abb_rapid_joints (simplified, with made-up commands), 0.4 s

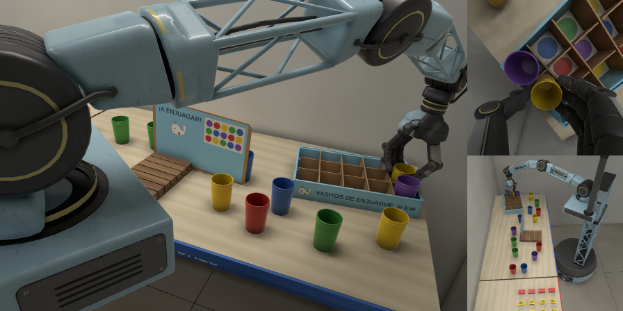R joints 7 77 23 41 -22 71 -79, 958 12 91, -10 3 -99, 6 100 3, 52, tips 0 -36 176, 30 31 177, 0 39 178, -30 31 177. Torso joints 628. Base. Camera 47 -386 584, 53 70 -49, 82 -58 5
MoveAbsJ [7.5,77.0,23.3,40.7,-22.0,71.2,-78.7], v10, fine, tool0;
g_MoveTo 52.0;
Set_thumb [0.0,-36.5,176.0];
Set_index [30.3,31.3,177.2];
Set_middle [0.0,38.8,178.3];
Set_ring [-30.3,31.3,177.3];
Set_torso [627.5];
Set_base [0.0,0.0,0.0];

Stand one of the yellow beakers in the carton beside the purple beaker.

MoveAbsJ [7.5,77.1,23.2,40.8,-22.1,70.9,-78.7], v10, fine, tool0;
g_MoveTo 37.3;
Set_thumb [0.0,-34.4,175.5];
Set_index [30.3,31.1,177.2];
Set_middle [0.0,35.8,177.8];
Set_ring [-30.3,31.1,177.3];
